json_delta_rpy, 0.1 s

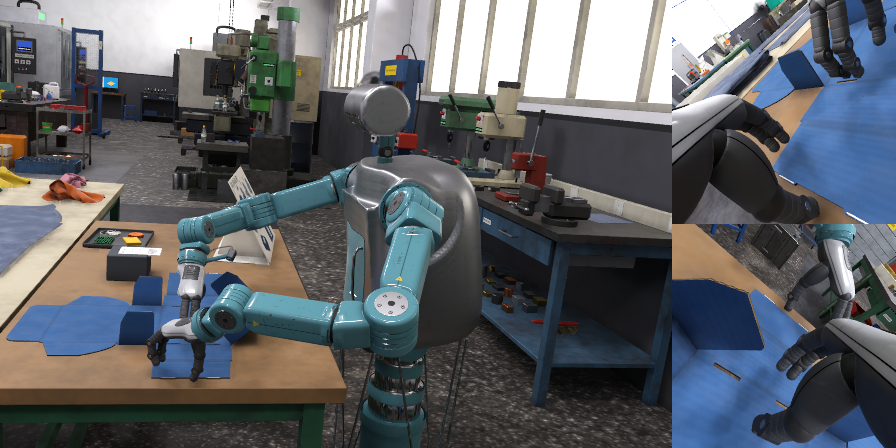R 526 113 39, 0 2 -100, 13 99 2, 53, tips 15 12 124, 21 81 125, 4 81 125. L 549 281 23, 10 -24 -97, -82 53 -22, 66, tips 15 -6 124, 21 -87 125, 4 -87 125. Base. Camera 507 1492 577, -20 -96 -20, -98 18 9

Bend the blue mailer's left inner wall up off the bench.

{"right": {"position": {"x": 0.7, "y": -0.1, "z": -9.8}, "grip": 0.55}, "left": {"thumb": {"thumb_x": -0.1, "thumb_y": 0.3, "thumb_z": 1.1}}}
